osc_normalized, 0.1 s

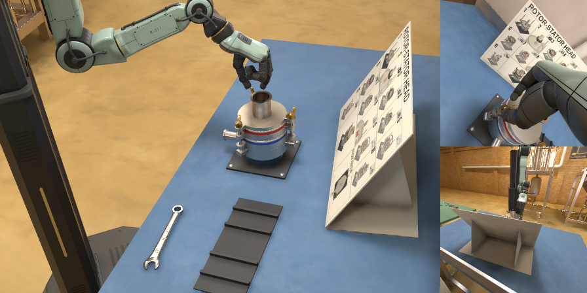R 511 -132 191, -2 -9 -100, 87 -49 3, 11, tips 24 35 149, 20 78 150, 8 53 89, -13 48 80. Base. Camera 56 -1491 1110, 19 76 -62, 95 -31 -9

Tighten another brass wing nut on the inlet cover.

[0.003, -0.004, 0.043, 0.011, -0.013, 0.103, 0.82, -0.019, -0.007, 0.001, 0.000, 0.000, 0.000, 0.000, 0.000, 0.000, 0.000, 0.000, 0.000, 0.000, 0.000, 0.000]
